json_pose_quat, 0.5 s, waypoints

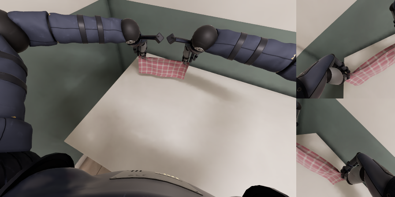R 631 -104 174, 12 0 -99, 99 -5 12, 0, tips 15 37 125, 22 48 125, 6 48 125, -13 47 122, -27 49 109. L 643 109 174, 13 0 -99, -99 5 -13, 0, tips 14 -39 125, 22 -52 126, 2 -51 125, -13 -47 122, -27 -49 110. Base. Head 8 56. Camera 121 9 555, 55 8 -83, 14 -99 0
{"right": {"position": [0.631, -0.104, 0.174], "rotation": [0.044, 0.724, 0.687, 0.043], "gripper": 0.000, "thumb": [0.015, 0.037, 0.125], "index": [0.022, 0.048, 0.125], "middle": [0.006, 0.048, 0.125], "ring": [-0.013, 0.047, 0.122], "little": [-0.027, 0.049, 0.109]}, "left": {"position": [0.643, 0.109, 0.174], "rotation": [0.046, -0.687, 0.724, -0.046], "gripper": 0.000, "thumb": [0.014, -0.039, 0.125], "index": [0.022, -0.052, 0.126], "middle": [0.002, -0.051, 0.125], "ring": [-0.013, -0.047, 0.122], "little": [-0.027, -0.049, 0.110]}, "base": [0.000, 0.000, 0.000], "head": [0.141, 0.976]}

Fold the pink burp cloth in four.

{"right": {"position": [0.650, -0.108, 0.174], "rotation": [0.048, 0.707, 0.704, 0.051], "thumb": [0.020, 0.073, 0.106], "index": [0.018, 0.030, 0.116], "middle": [0.005, 0.038, 0.120]}, "left": {"position": [0.650, 0.106, 0.174], "rotation": [0.052, -0.703, 0.707, -0.049], "thumb": [0.019, -0.075, 0.107], "index": [0.018, -0.030, 0.116], "middle": [0.005, -0.041, 0.120]}}
